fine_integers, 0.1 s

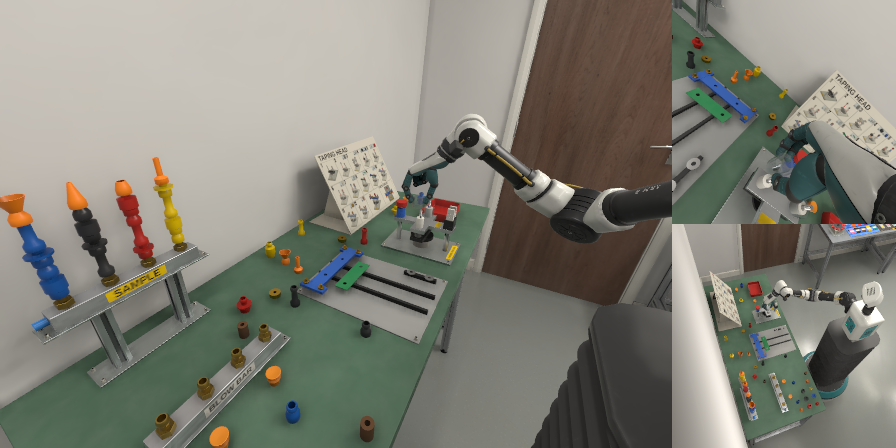R 519 -440 184, -1 1 -100, 100 9 0, 24, tips 15 28 124, 24 67 125, 6 67 125, -10 43 56, -22 41 51. Base. Camera 297 377 510, 47 -76 -44, -85 -52 -1
51890,-44032,18423,-21085,-23112,-97,2406,1454,2768,12377,2367,6689,12506,559,6659,12474,-966,4284,5577,-2171,4149,5075,0,0,0

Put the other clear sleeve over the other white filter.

51807,-44000,18466,-21078,-23111,-65,920,1530,4263,11980,2243,5895,12311,551,5958,12210,-978,4307,5569,-2096,4064,5142,-521,-839,-171
